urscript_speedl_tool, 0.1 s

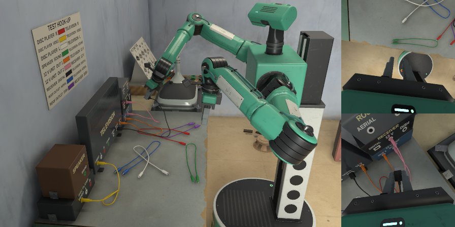R -134 641 1510, -43 87 25, 51 0 86, 19. L 116 536 1023, -14 99 2, 12 0 99, 22. Base. Camera 809, -1 44 90, 100 2 0

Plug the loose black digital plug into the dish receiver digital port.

speedl(in_tool([0.106, -0.092, 0.187, 0.50, -0.01, -0.84]), a=5) # right
rq_move(255) # right
speedl(in_tool([0.000, 0.000, 0.000, 0.00, 0.00, 0.00]), a=5) # left
rq_move(203) # left
set_base([0.000, 0.000, 0.00])
